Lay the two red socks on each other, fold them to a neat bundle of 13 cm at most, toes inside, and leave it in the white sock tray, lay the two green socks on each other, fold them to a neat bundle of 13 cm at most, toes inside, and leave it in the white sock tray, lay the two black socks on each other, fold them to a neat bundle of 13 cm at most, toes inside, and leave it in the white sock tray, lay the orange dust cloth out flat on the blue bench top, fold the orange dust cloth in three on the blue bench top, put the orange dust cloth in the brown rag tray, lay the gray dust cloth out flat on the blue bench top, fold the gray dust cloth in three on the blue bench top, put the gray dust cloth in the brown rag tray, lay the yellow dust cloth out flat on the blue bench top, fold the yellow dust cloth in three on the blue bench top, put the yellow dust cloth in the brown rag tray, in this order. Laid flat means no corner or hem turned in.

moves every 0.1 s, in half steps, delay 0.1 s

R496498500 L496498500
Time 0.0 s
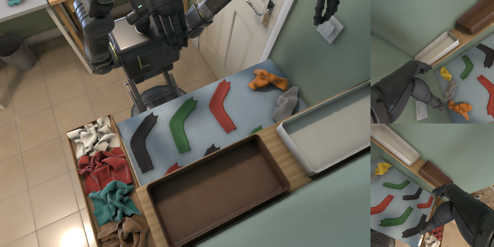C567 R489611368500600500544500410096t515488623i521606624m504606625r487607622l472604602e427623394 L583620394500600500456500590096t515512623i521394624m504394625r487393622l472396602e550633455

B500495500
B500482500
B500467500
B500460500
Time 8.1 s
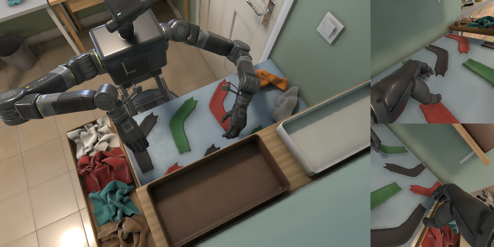C567 R449709327500600500559500419060t515510625i521584626m504585625r488585622l474583611e355661339 L532740346460591493501509600060t515490625i521416626m504415625r488415622l473417611e559731444

L397482431496530483500e489476400
L400480439496530481500e486466404
L407480448498528480500e483458412
R498498502 L414482457498526478500e481454417
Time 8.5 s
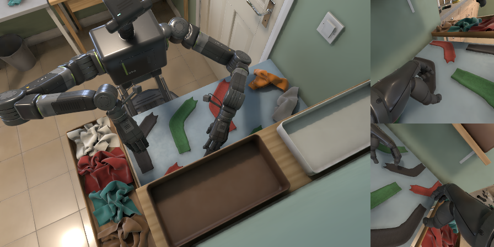C567 R449708327500600500559500419060t515510625i521584626m504585625r488585622l474583611e355661339 L513738333470595499523509597060t515490625i521416626m504415625r488415622l473417611e557725425

L425482464497524475500e480452427
L435486469497522475500e481454436
L444486474496518477500e480454446
L452488481498514480500e481458454
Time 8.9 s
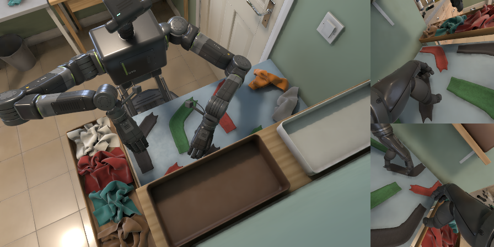C567 R449709327500600500559500419060t515510625i521584626m504585625r488585622l474583611e355661339 L500735326486599501539505592060t515490625i521416626m504415625r488415622l473417611e553715412

L461488486498512482500e484462464
L471492489498510484500e485468470
L481492492497508488500e488474479
L486494497499506492500
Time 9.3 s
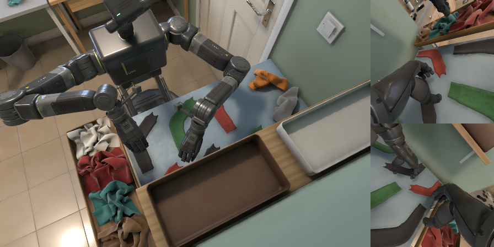C567 R449708327500600500559500419060t515510625i521584626m504585625r488585622l474583611e355661339 L494734324497600500545501589060t515490625i521416626m504415625r488415622l473417611e550710406

L492496499
hold
hold
hold
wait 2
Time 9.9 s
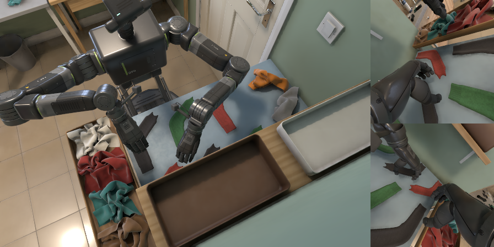C567 R449708327500600500559500419060t515510625i521584626m504585625r488585622l474583611e355661339 L493733323499600500547500588060t515490625i521416626m504415625r488415622l473417611e549708404

L502498504500500498500
hold
hold
L502498502
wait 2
R508506481t500504500i500497500m500496500r500496500 L494500497t500497500i500503500m500504500r500504500
R517518456t500505500i500496500m500495500r500495500l499498498 L491502491498502500500t500496500i500504500m500505500r500505500l499502498
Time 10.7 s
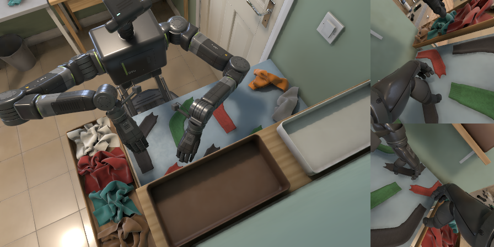C567 R449708327500600500559500419060t515510625i521584626m504585625r488585622l474583611e355661339 L494734323500600500547499588060t515490625i521416626m504415625r488415622l473417611e549708404

R526530426500502500500i500496500m500495500r500495500l499496498 L486506484t500495500i500504500m500505500r500505500l499504498
R532536411t500504500i500495500m500495500r500495500e535520478 L484508480500502500500t500496500i500505500m500505500r500505500
R534538407t500502500i500499500m500499500r500496500l499500499e537520478 L482508480500504500500t500496500i500505500l500500499
R534536411t500511498i500494499m500497499l500499500e539522478 L482506480500504500500i500502500m500501500l500501500
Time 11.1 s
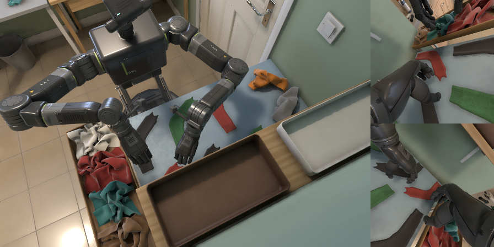C567 R454714314500600501558501419050t515514625i521580626m504579625r488580622l473579609e360665335 L491735320500600500548500588050t515486625i521420626m504421625r488420622l472421609e547708402

R531536413498502500500t500500499i500499500m500499500e545526477 L482506482t500490498i500505499m500503499l500501500
R529536415t500507499i500495499m500497499l500499500e543526478 L484508482500502500500t500499500i500502500m500501500l500501500
R529536419t500496501i500500501m500499500e542526480 L486510482500504500500i500501500
R528534425498502498500t500498501 L486510484i500498500
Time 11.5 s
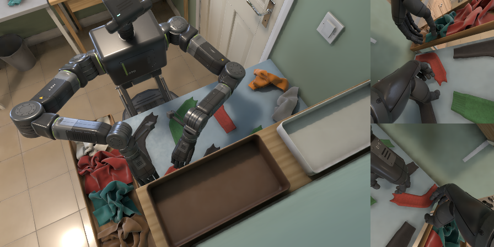C567 R460722295499600501558501418042t515519624i521576625m504577625r488577622l473579609e368669331 L488737316500600501550499587039t515479624i521425625m504424625r488423622l472422609e543709398

R528536429 L486512484498502500500
R527534433i500500499 L486512484498502500500
R525532436i500500499 L488512485
R523530440498502500500 L487512487500502500500
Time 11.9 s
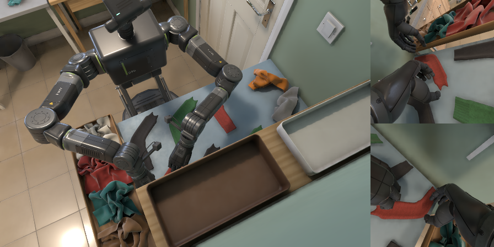C567 R466730279500600501557500418043t515518624i521576625m504576625r488577622l472579609e379676327 L485740312500600500552500586044t515483625i521424625m504424625r488423622l472422609e539710394

R520530444 L487512489
R519530450 L487512489
R519530456 L489512489
R517530458 L491512489
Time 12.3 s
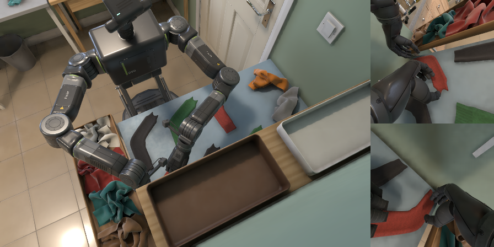C567 R470736269500600500556500417043t515518624i521576625m504576625r488577622l472579609e385681325 L482742309500600500552500585044t515483625i521424625m504424625r488423622l472422609e537711393

R514530461 L491514491500502500500
R514528465 L491514491
R511528471 L493514491
R511528475 L493514491
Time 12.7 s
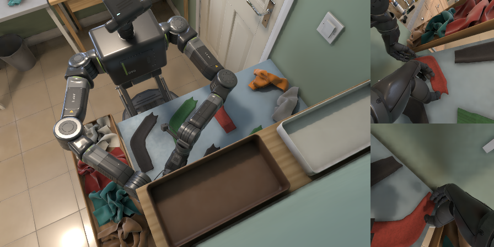C567 R473742260500600500556500417043t515518624i521576625m504576625r488577622l472579609e393687325 L480746307500600501553499585044t515483625i521424625m504424625r488423622l472422609e535712391

R509526477 L493516493
R508524479 L492516495
R506522485 L494516495
R505520488 L496514496
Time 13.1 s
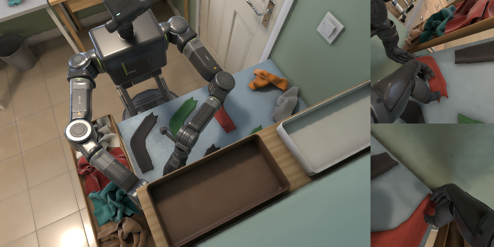C567 R475748255500600500556500417043t515518624i521576625m504576625r488577622l472579609e400692325 L479749305500600501553499585044t515483625i521424625m504424625r488423622l472422609e533714390

R505514494 L496510498
R502510496 L498508500
hold
L500500502
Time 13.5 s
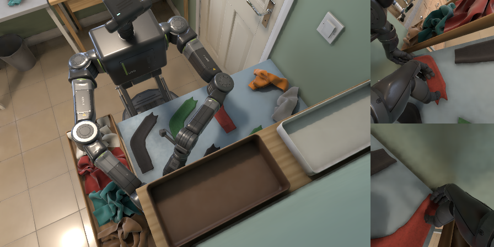C567 R475752253500600500556500417043t515518624i521576625m504576625r488577622l472579609e403695326 L478752304500600500553499585044t515483625i521424625m504424625r488423622l472422609e531715389

hold
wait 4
R501496506
hold
hold
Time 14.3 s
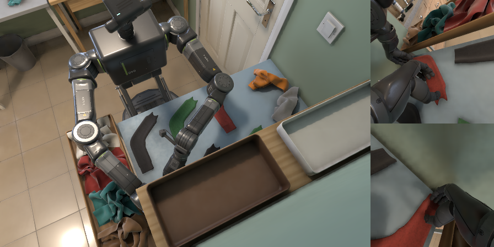C567 R476752253500600500556500417043t515518624i521576625m504576625r488577622l472579609e404695326 L478752303500600501553499585044t515483625i521424625m504424625r488423622l472422609e531715389

hold
R500500504 L500500502
R500502504 L500504502
R500506504 L500506502
R500508502 L500508502
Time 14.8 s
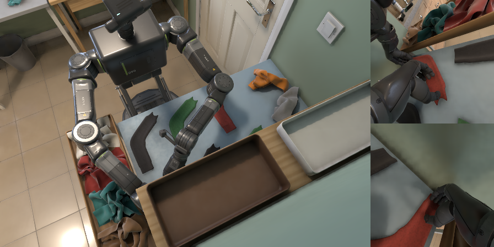C567 R476753253500600500556500417043t515518624i521576625m504576625r488577622l472579609e404696326 L478753303500600501553499585044t515483625i521424625m504424625r488423622l472422609e531716389

R500508502 L500508502
R500506504 L500508502
R500504504 L500504502
R500502504 L500502504
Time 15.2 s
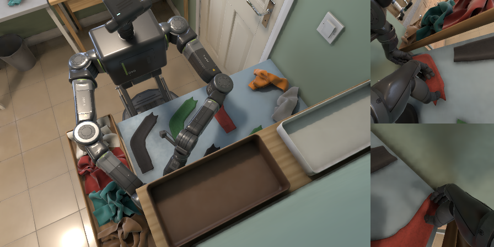C567 R476755253500600500556500417043t515518624i521576625m504576625r488577622l472579609e404697326 L478755303500600501553499585044t515483625i521424625m504424625r488423622l472422609e531716390

hold
R500498504 L502500502
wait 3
R498500504t500505500i500496500m500496500r500495500l500494500 L498500502t500494500i500504500m500505500r500505500l500506500
R497500506 L498500500
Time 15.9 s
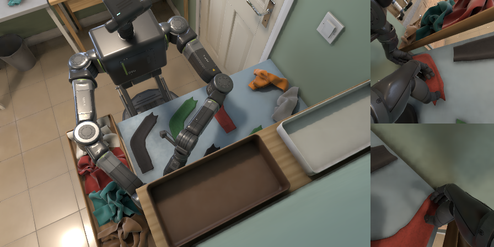C567 R476755253500600500556500417043t515518624i521576625m504576625r488577622l472579609e404697326 L478755303500600500553500585044t515483625i521423625m504424625r488423622l472422609e531717390

R495500508t500505500i500496500m500496500r500495500l500494500 L498502498i500504500m500505500r500505500
R495502508t500505500i500496501m500496501r500495500l500494500 L498502498t500495500i500504500m500505500r500505500l500505500
Rt500505500m500496501r500495500l500495500 L498502498t500495500i500504500m500505500r500505500l500505500
R497502506t500505500i500495500m500495500r500495500l500495500 L498502498i500504500m500505500r500505500l500505500
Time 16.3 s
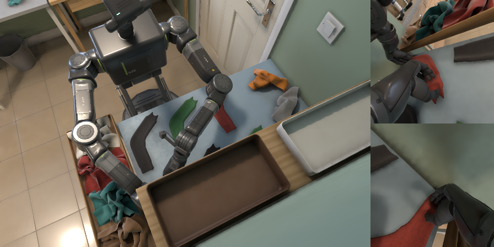C567 R475755254500600500556500417034t515522625i521572625m504571625r488571622l472571609e403697326 L478755303500600500553500585033t515477625i521428625m504430625r488429622l472428609e530717389

R495502506t500505500i500493500m500494500r500495500l500495500 L498502498t500495500i500504500m500505500r500505500l500505500
R495502508t500505500i500493500m500494500r500495500l500495500 L498502498t500495499i500504500m500505500r500505500l500505500
R495502508t500506500i500494500m500495500r500495500l500495500 L498502498t500494499i500504500m500505500r500505500l500505500
Rt500506500i500493500m500494500r500495500l500495500 L496502498t500495500i500504500m500505500r500505500l500505500
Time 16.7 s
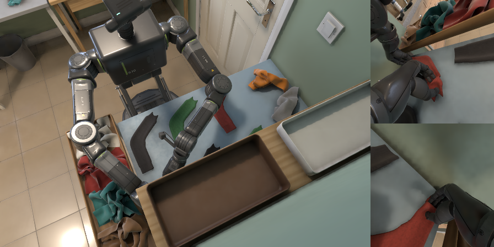C567 R475755254500600500556500417023t515527625i521565626m504565626r488564622l472565609e401696325 L477755302500600500553500585023t515472625i521433625m504435625r488435622l472435609e529717389

R495502506t500506500i500493500m500495500r500495500l501495500 L498502498i500504500m500505500r500505500l500505500
R495502508t500506500i500493500m500495500r500495500l501495500 L498502498t500497500i500504500m500505500r500505500l500505500
R495502508t500507499i500492499m500494499r500495500l500495500 L498502500t500495500i500504500m500505500r500505500l500505500
R497502506t500507499i500492499m500495500r500494500l500495500 L498502500t500495500i500504500m500505500r500505500l501505500
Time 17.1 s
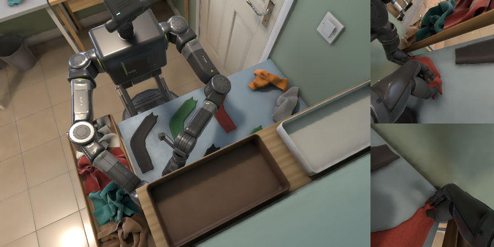C567 R474755255500600500556500417010t515533625i521557626m504559626r488558622l473559609e400695325 L477755301500600500553500585013t515467625i521438625m504441625r488441622l472441609e528717388

Rt500507499i500493499m500495500r500494500l500495500 Lt500495500i500504500m500505500r500505500l501505500
R498502504i500494498m500495500r500494500l500495500 Lt500495500i500504500m500505500r500505500l500505500
Rt500502500m500495500r500494500l500495500 Lt500494500i500504500m500505500r500505500l500505500
Ri500497499m500494500 L500502502t500494500i500504500m500505500r500506500l500504500
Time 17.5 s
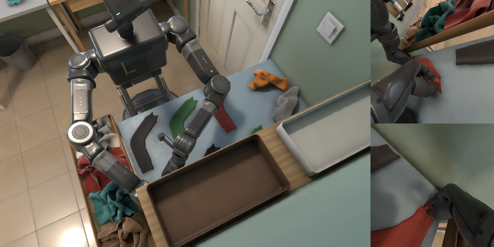C567 R474755256500600500556500417001t515536625i521551626m504553626r488551622l472552609e399695325 L476755301500600500553500585003t515463625i521443625m504446625r488447622l472447609e528717387

Rt500505498i499498499m500499499 Lt500492499i500505500m500506499
Rt501516495i499492497m500497498 Lt500494499i500505500
Rt503528489i498486494m500495496 Lt500497498i500506499m500501499
Rt504534485i498482492m501492496 Li500507498m500501499
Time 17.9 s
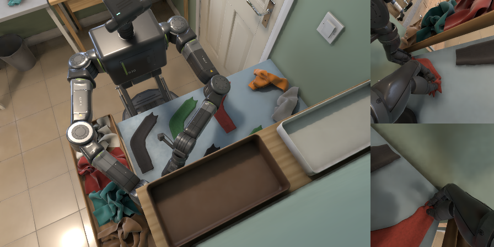C567 R474755256500600500556500417000t515536625i521551626m504550625r488547622l472549609e399695325 L476755300500600500553500585000t515461626i521445626m504449626r488453622l472451609e528716387

R500502502 Lt500490497i500505498m500503498
Lt502478493i499510496m501506497
Lt503468487i498515494m501509496
Lt504466484i498518492m501510495
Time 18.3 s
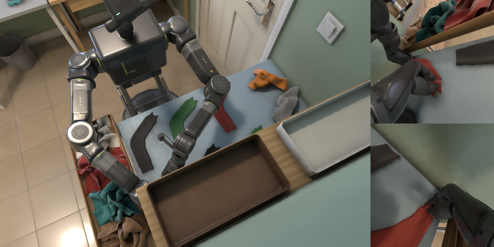C567 R474755256500600500556500417000t516539625i522552626m505550625r488547622l472549609e399695325 L476755300500600500553500585000t515461625i521447626m504450626r488453622l472451609e528717387

hold
hold
hold
Li496517492
hold
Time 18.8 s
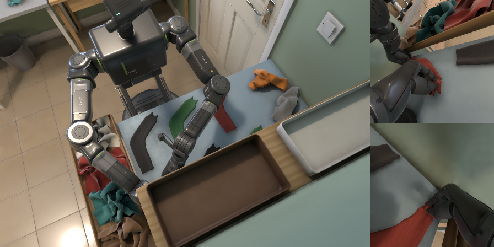C567 R474755256500600500556500417000t516539625i522552626m505550625r488547622l472549609e399695325 L476755300500600500553500585000t516459625i523447626m504450626r488453622l472451609e528716387

L500502504500500500500
Li492514493
hold
R500498502 L502498502i493515493
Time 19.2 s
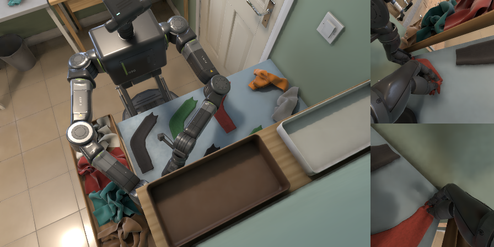C567 R474755256500600500556500417000t516539625i522552626m505550625r488547622l472549609e399695325 L476755300500600500553500585000t516459625i526448626m504450626r488453622l472451609e528717387

R500488504 L502490502i497518492e504490498
R502476504 L502478504
R501464506500502500500 L501464506
R501456508 L501456508i492516493
